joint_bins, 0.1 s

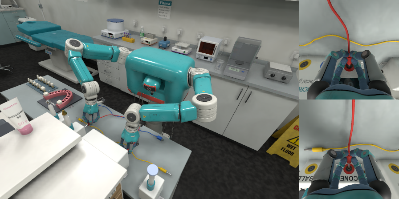R joints 102 55 -103 109 89 -62 33, 476 -191 47, 19 -1 -98, 74 66 14, 12, tips 0 -11 122, 11 0 121, 0 15 123, -15 0 123. L joints 93 40 -88 93 86 -71 26, 514 101 47, 21 -3 -98, -66 73 -16, 11, tips 0 10 122, 9 0 122, 0 -14 123, -15 0 124. Torso joints 409. Base. Camera 860 376 695, -71 -36 -61, -49 87 5

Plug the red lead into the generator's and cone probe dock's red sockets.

127 127 128 125 129 128 126 0 128 128 128 128 128 128 128 128 128 128 128 128 128 128 128 128 128 128 128 0 128 128 128 128 128 128 128 128 128 128 128 128 128 128 128 128
